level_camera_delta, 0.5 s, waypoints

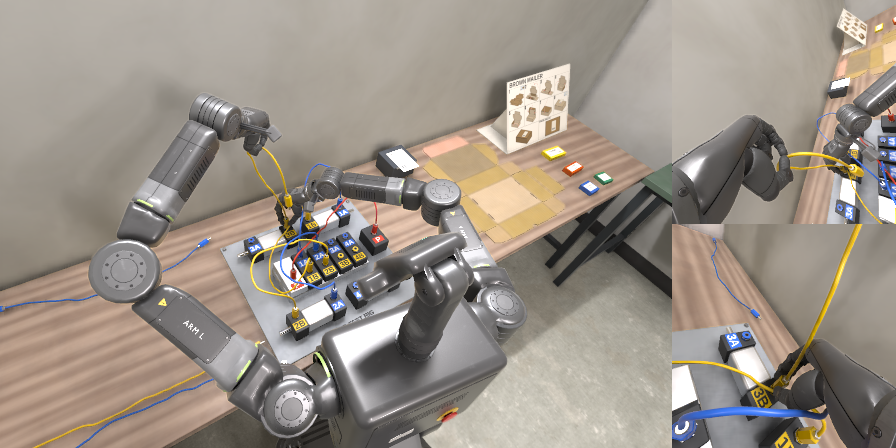R -61 963 816, -12 99 -10, -92 -7 39, 8, tips 14 34 124, 23 56 126, 7 58 126, -10 43 56, -22 42 51. L -119 614 739, 6 98 19, -28 20 -94, 0, tips 18 -39 107, 19 -53 109, 6 -45 63, -10 -43 56, -22 -42 51. Base. Camera 1863, 7 76 64, 100 -10 0

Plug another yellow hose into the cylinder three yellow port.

R503519499500500499492t503522492i498488496m499488495r500500500l500500500 L500500500t501491495i502509494m500500501r500500500l500500500 B500500500
